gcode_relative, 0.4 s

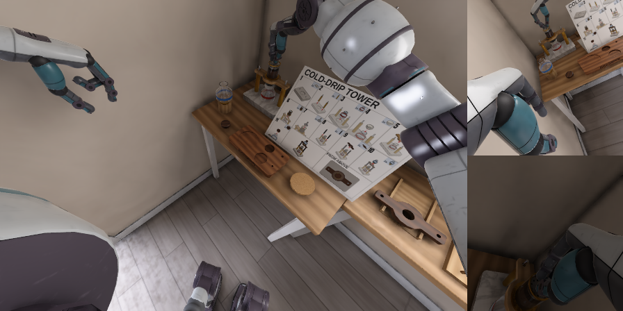R 947 111 234, 18 4 -98, 78 60 17, 1, tips 22 45 153, 30 65 154, 6 70 155. L 420 479 293, 0 0 -100, -94 35 0, 22, tips 21 -29 154, 22 -87 155, 9 -55 93. Base. Camera 220 25 555, 52 19 -83, 35 -94 0

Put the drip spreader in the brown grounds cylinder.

T1 G91 G1 X0.0 Y0.0 Z-10.0 A0.0 B0.0 C0.0 S0.1
T1 M100 (index) -0.9 -0.8 0.1
T2 G91 G1 X0.0 Y0.0 Z0.0 A0.0 B0.0 C0.0 S21.2
